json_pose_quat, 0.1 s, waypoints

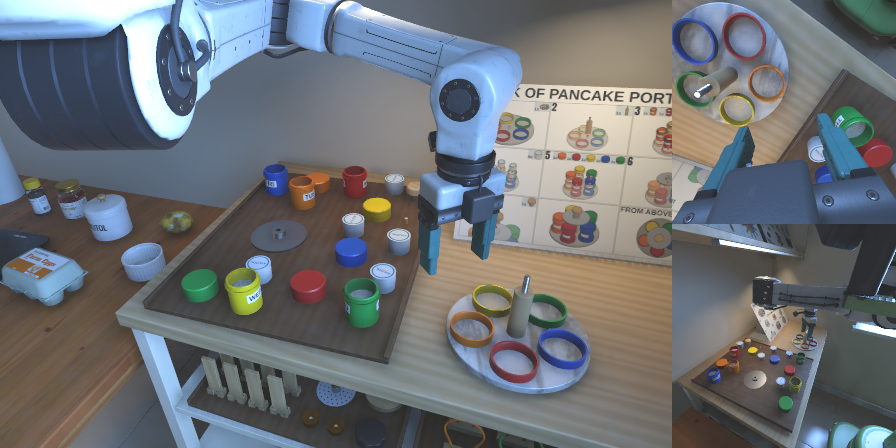R 586 -249 145, 0 0 -100, -65 76 0, 71. Base. Camera 51 -287 531, 79 31 -54, 33 -94 -5
{"arm": {"position": [0.586, -0.249, 0.145], "rotation": [0.001, -0.344, 0.939, -0.002], "gripper": 0.071}, "base": [0.000, 0.000, 0.000]}

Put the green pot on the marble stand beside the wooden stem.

{"arm": {"position": [0.578, -0.167, 0.115], "rotation": [0.000, -0.481, 0.876, -0.001]}}
